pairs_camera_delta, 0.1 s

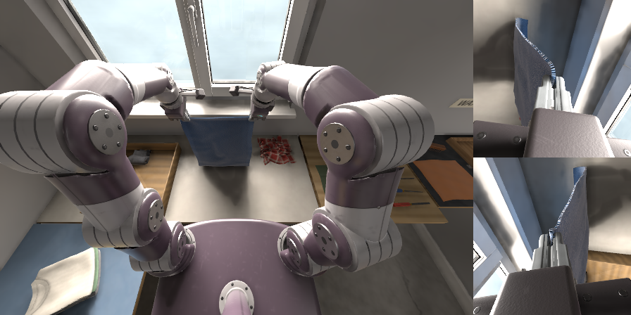R 63 -157 612, -12 20 97, -2 98 -21, 5. L -197 -157 613, 1 18 98, 1 -98 18, 4. Base. Head 0 55. Camera 1641, 0 -57 -82

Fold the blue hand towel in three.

R: position x=+2 y=+58 z=+7 rotation rx=-7.5 ry=+2.2 rz=-0.9 grip=+2 | L: position x=-5 y=+58 z=+7 rotation rx=-7.7 ry=-0.9 rz=+0.1 grip=-4 | base forward=+0 left=+0 turn_left=+0.0
